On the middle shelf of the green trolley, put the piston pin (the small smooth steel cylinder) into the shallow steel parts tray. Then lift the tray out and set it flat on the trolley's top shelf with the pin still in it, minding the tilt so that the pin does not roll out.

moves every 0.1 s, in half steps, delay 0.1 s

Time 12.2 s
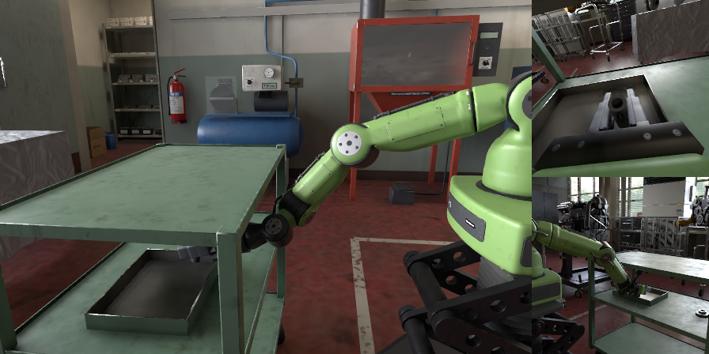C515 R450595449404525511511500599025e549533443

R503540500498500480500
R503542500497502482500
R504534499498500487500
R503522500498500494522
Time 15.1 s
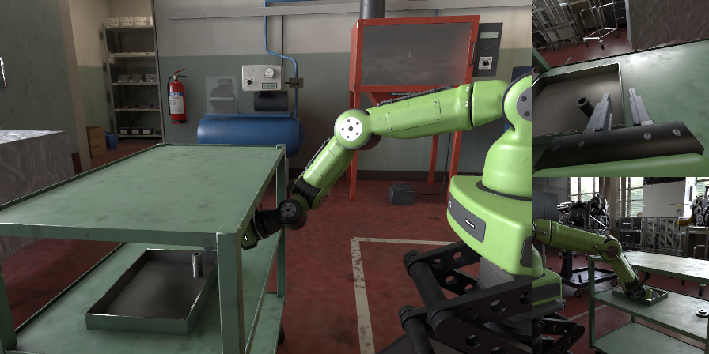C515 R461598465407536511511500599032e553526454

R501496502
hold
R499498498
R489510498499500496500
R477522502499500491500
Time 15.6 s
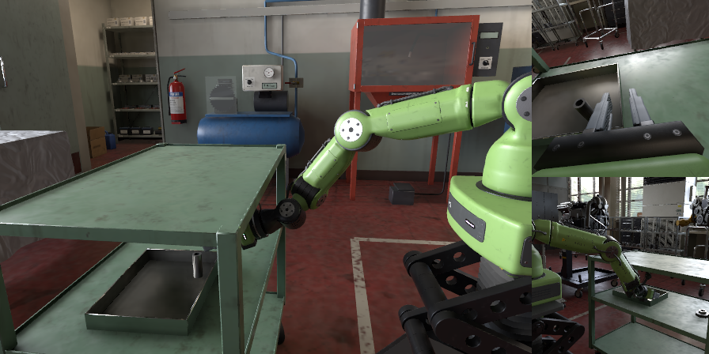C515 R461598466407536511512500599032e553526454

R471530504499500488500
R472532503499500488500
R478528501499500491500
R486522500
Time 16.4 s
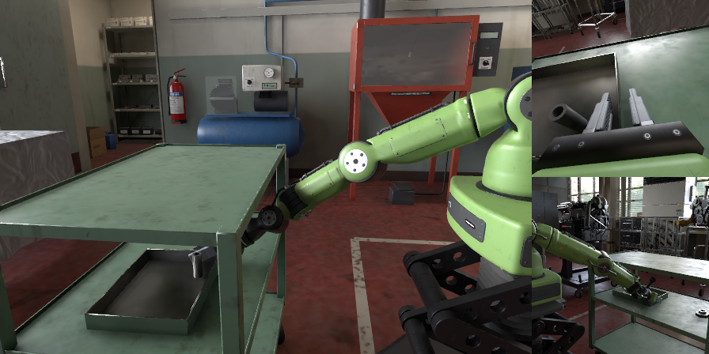C515 R452608466411545510511500599032e554542445

hold
hold
hold
hold
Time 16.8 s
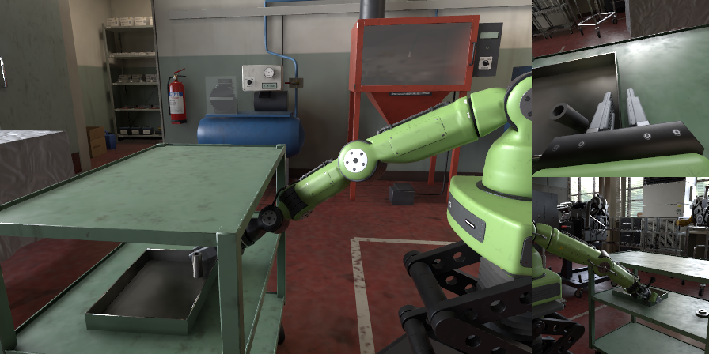C515 R453608466411545510511500599018e554542445

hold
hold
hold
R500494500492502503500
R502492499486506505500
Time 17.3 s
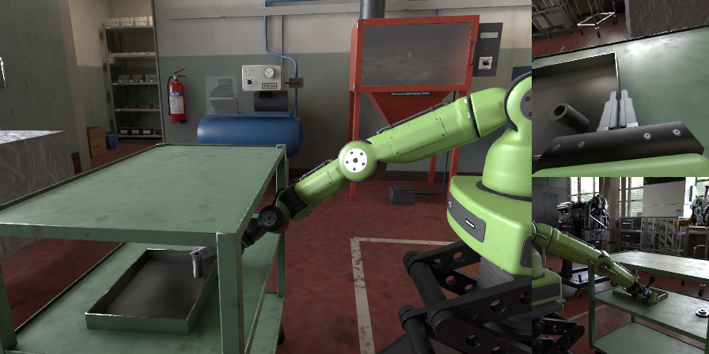C515 R453608466411545510511500599007e554542445

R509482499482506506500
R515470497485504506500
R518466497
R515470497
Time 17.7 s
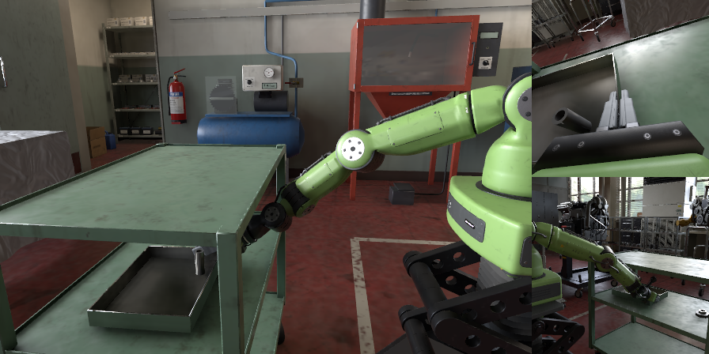C515 R454605466411544509515510598008e553537449

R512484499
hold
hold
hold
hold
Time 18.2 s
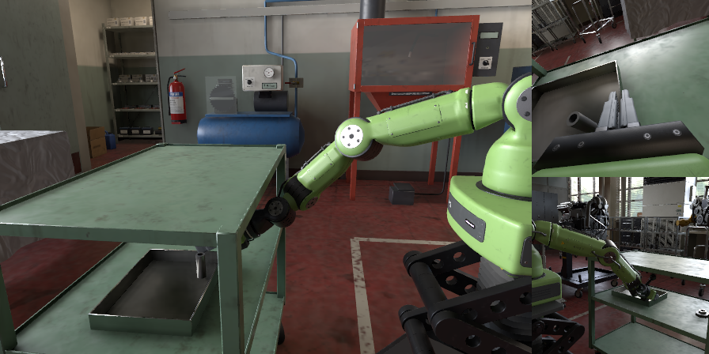C515 R456602466410543508515512598009e553531452

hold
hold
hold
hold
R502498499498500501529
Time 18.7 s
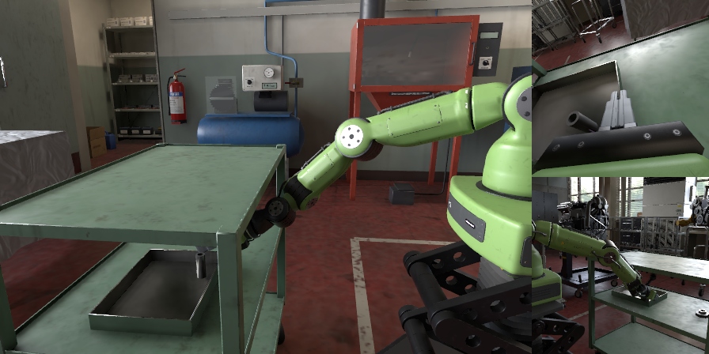C515 R456602466410543508515512598003e553531452

hold
hold
hold
hold
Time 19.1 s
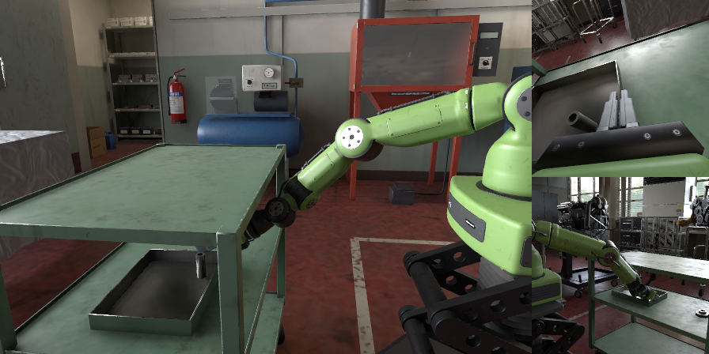C515 R456602465410543508515512598021e553531452

R501496502500500500500
R501498502502500499500
R498508501508498497500
R494518499512496496500
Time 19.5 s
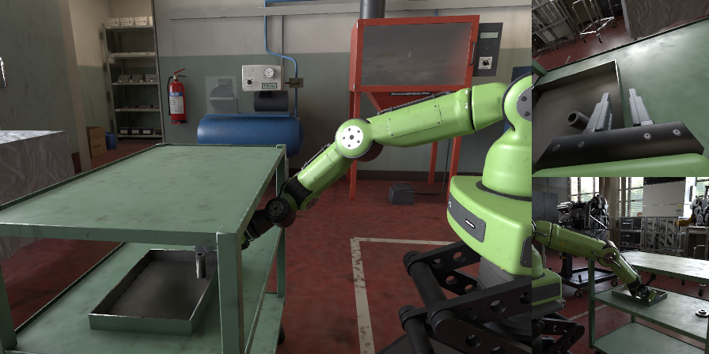C515 R456603466410544508515511598032e553532452

R494524499515496497500
R494522499515496497500
R498512501510498497500
hold
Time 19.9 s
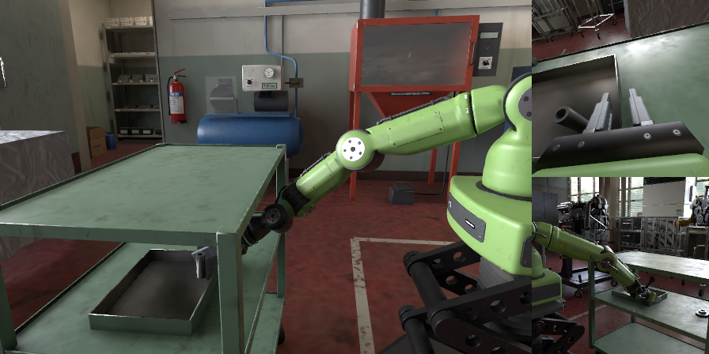C515 R455607466411545510512502599032e553537448

hold
R502496499500500500468
hold
hold
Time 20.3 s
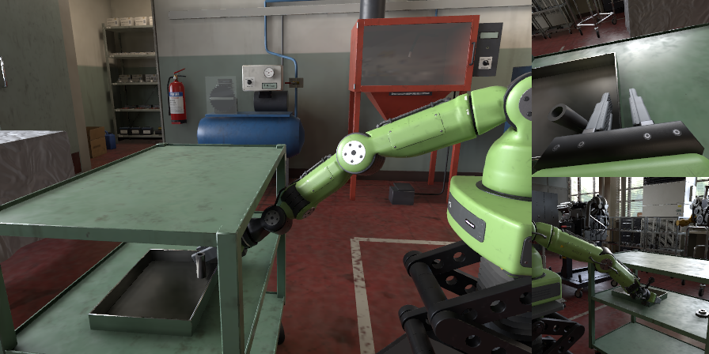C515 R455608466411545511512500599032e553538447

hold
hold
hold
hold
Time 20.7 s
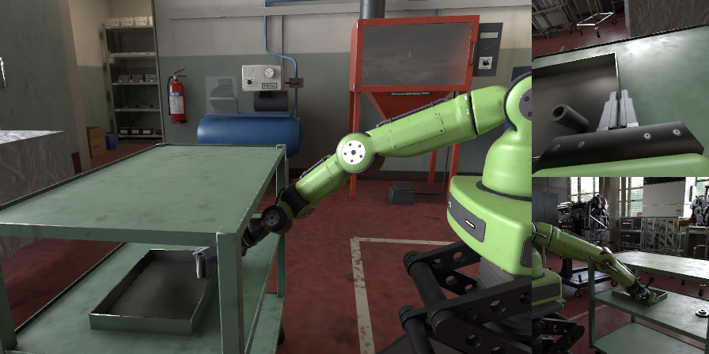C515 R455608466411545511512500599007e553538447

hold
R501496502492502503500
R503492500483506504500
R509482499482506506500e499478513
R514470495486504505500
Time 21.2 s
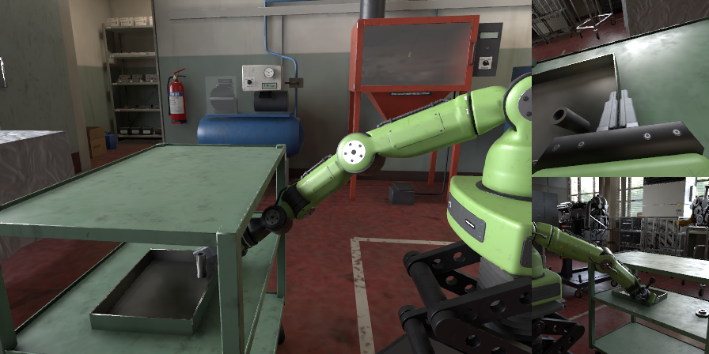C515 R455608466411545510515507599007e554538448

R517466496491500504500
R515470497
R509480499
R503490498
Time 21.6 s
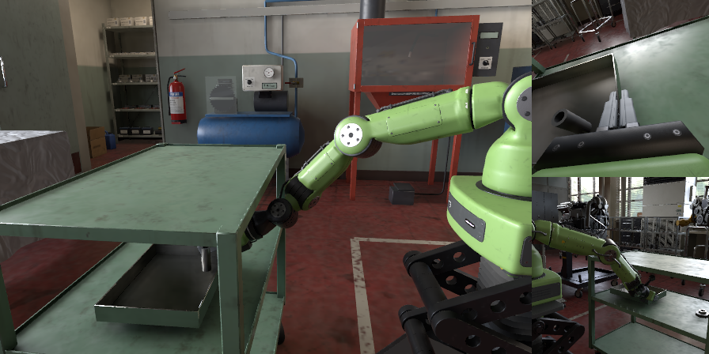C515 R458602465411544509515511598007e553528452

R502494499
hold
R504494502495500503500
R515492511
R532490524493498505500
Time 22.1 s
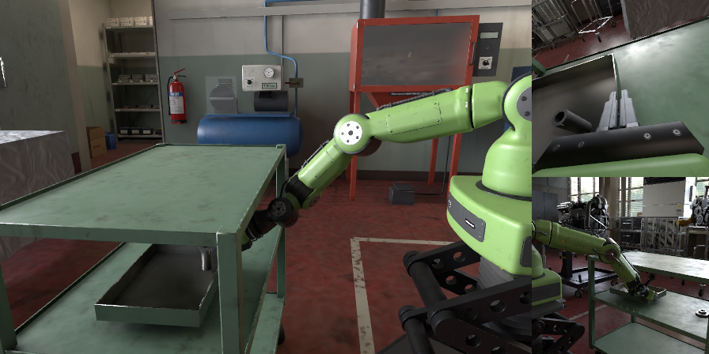C515 R458602466411544509515511598007e553528454

R551484540
R566484551495496503500
R577478560497496502500
R587478563497496502500
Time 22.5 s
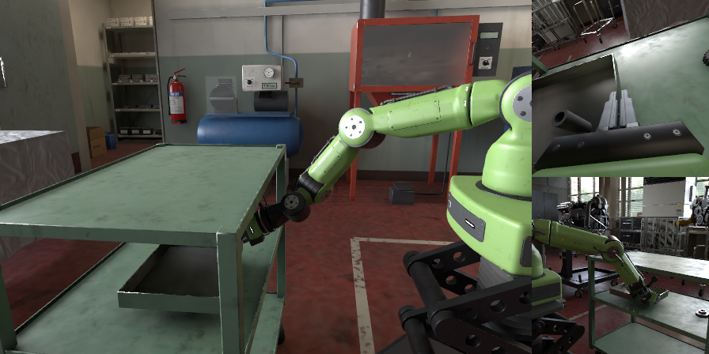C515 R468601473410543506513513598007e558525461

R591474563497496502500
R592474560e547476545
R592468557497498502500e549472541
R591466553
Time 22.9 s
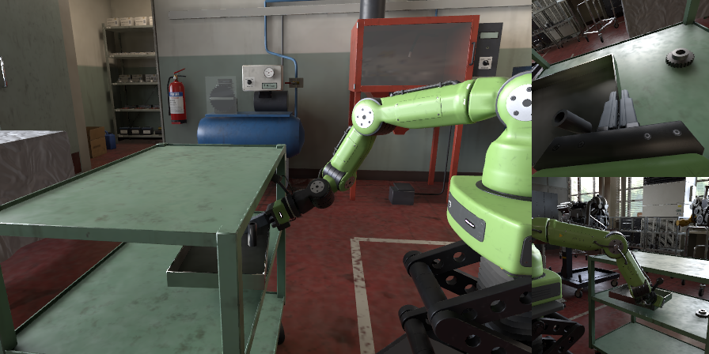C515 R486596487410543503509513599007e568519472

R595462550
R595460548
R596458545
R595458543
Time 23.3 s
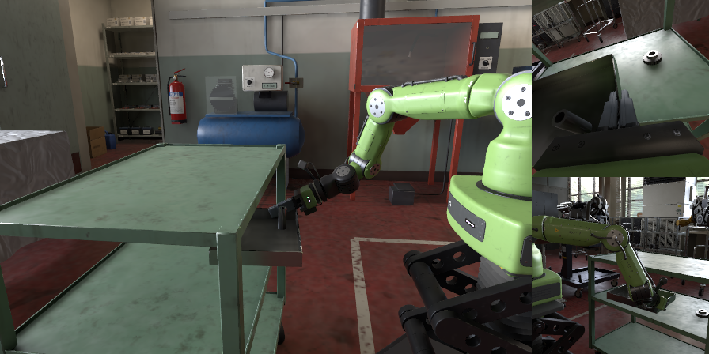C515 R506589498410543502508513599007e580512481

R595454540497502502500
R597454539497504502500
R597450536e578460520
R593446534497504502500e585454516
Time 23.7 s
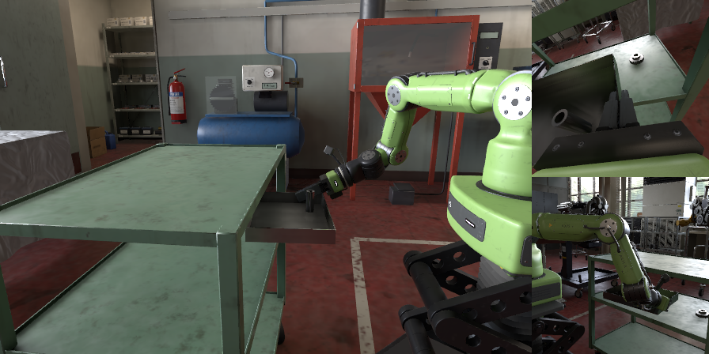C515 R526581507410542503510512599007e593505487

R589436532497506502500e583448510
R584428529e583442502
R573416524494504502500e579432493
R559406522e567426484
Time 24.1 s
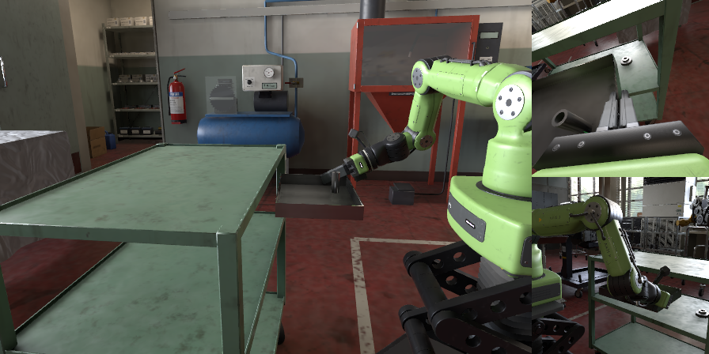C515 R544569515410542506512513598007e610494489

R537398518497502502500e541424478
R515394514e517428476
R483406510e494436475
R455420505e477452477
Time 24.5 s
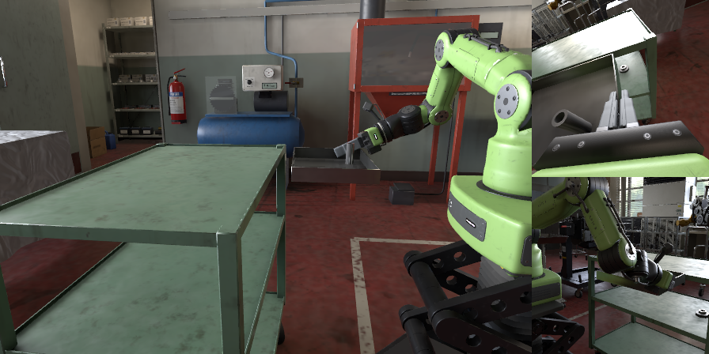C515 R553549520410542507514513598007e619478485

R424438500497498502500e460466482
R406454498497496502500
R394468497
R392480493
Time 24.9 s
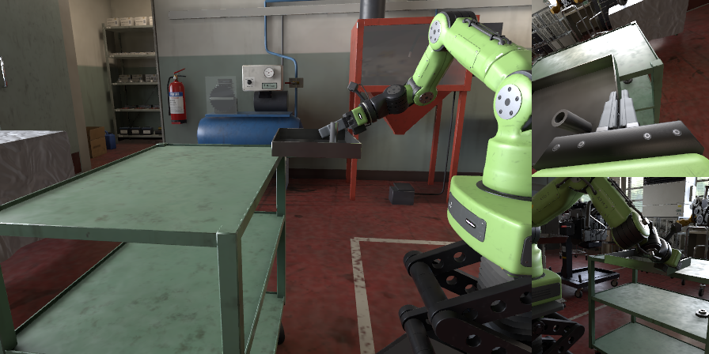C515 R538536520410542506513513598007e611471481

R390490487
R390498487
R392504486498502501500
R394506485
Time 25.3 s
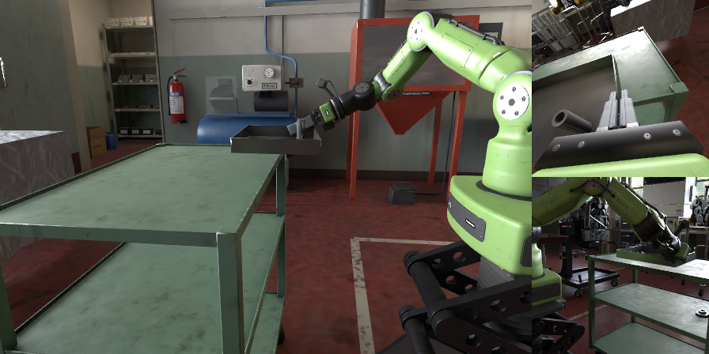C515 R515535519410542506513513598007e598473479

R394510482497504502500
R397514483497506502500
R408516484497506502500
R426520486497504502500
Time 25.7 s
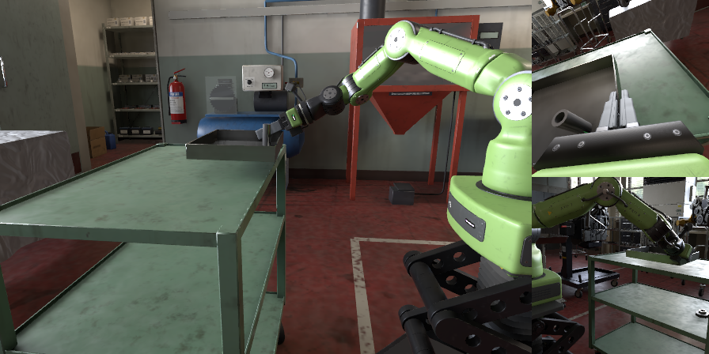C515 R492538516410542509516513598007e584478477

R446524489497504502500
R461528491
R479528495500502500500
R494526499503500500500
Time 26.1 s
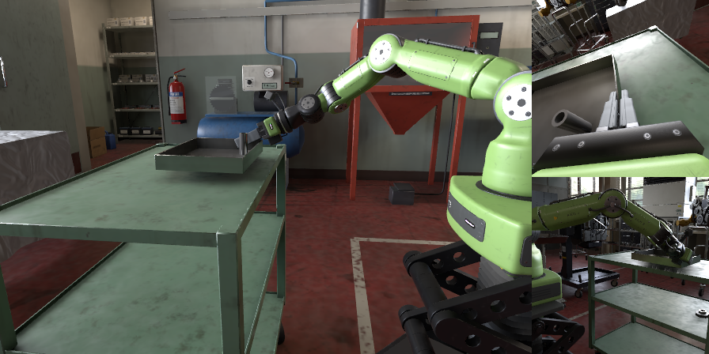C515 R479543513410542512519513597007e575486475

R502514499509496499500
R503504498512494496500
R503496498510496497500
hold
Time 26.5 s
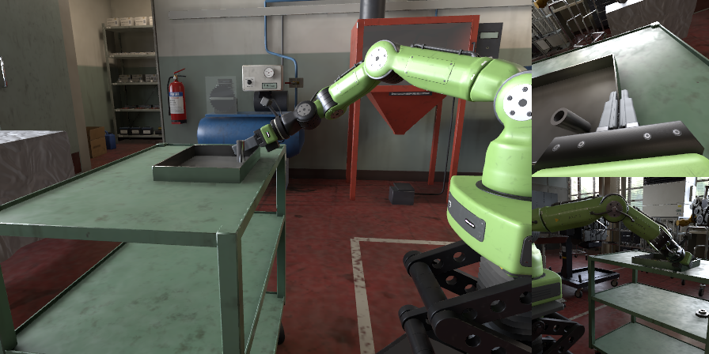C515 R478548513411544513518506598007e574488474

hold
R502496499
R502498499503500500521
hold
hold
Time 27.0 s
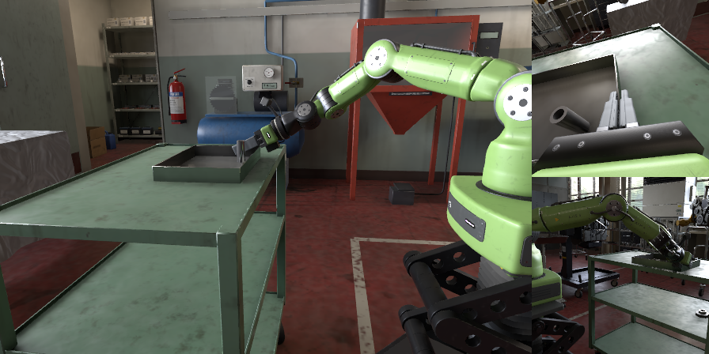C515 R478548513411544514517504598007e573488474

hold
hold
hold
R502496499
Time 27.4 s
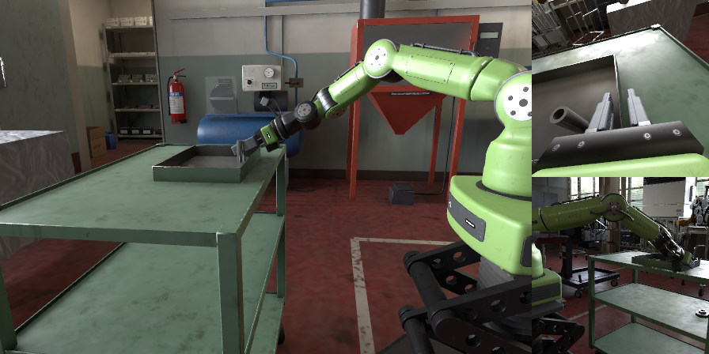C515 R478548513411543514517503598028e573488474

R510480497e503480493
R524460495500500500505e509458491
R543442491502498499500
R556434489502498499509
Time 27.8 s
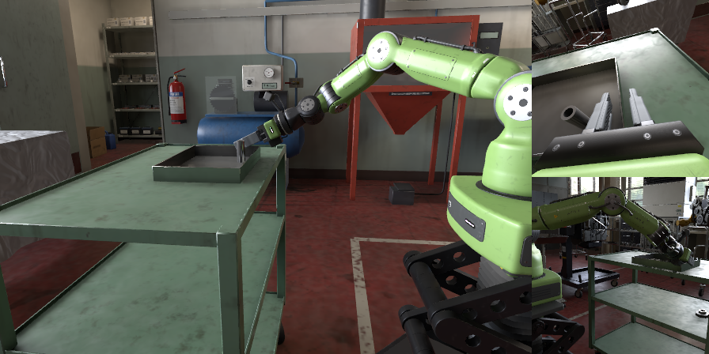C515 R481542513411544514517503598033e574484473

R570432487503498500500
R574436487504498499503
R562450490
R541466493502498499500
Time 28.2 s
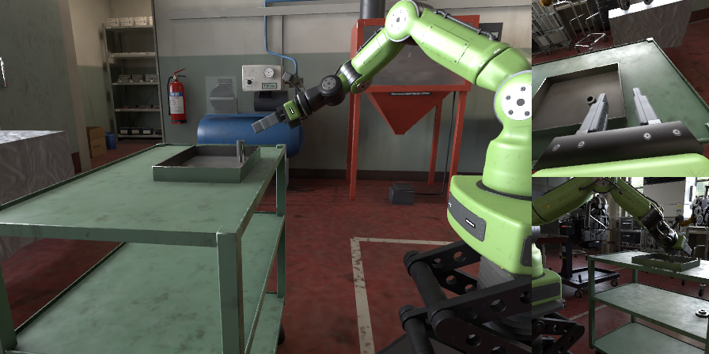C515 R496528510411543514516500599045e585465470

R521482495
hold
hold
hold
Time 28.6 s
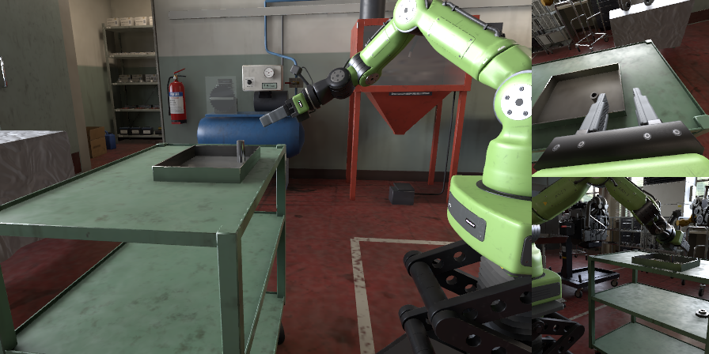C515 R499526510411544514515500599045e587463469

hold
hold
hold
hold
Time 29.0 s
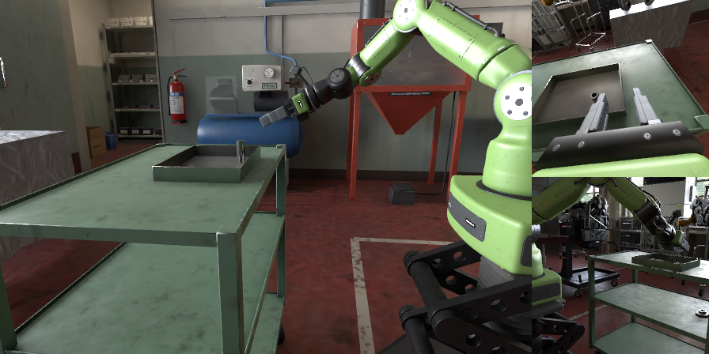C515 R499526510411544514515500599045e587463469

hold
hold
hold
hold
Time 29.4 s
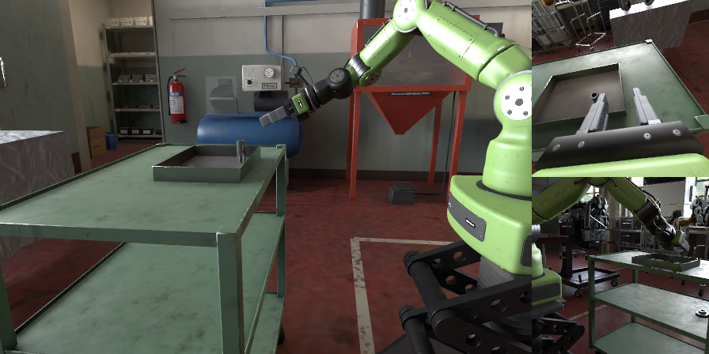C515 R499526510411544514515500599045e587463469

done
